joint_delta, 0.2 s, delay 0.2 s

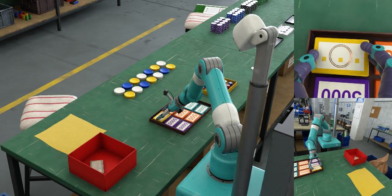R joints 41 49 100 83 34 -49, 519 -257 850, 67 6 -74, 9 -100 0, 64, tips 0 -42 122, 10 30 123, -10 43 123. Torso joints 546. Camera -377 1201 1973, 48 -71 -52, -82 -57 2

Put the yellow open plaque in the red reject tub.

R500472503455500551485t500511500i500499500m500486500
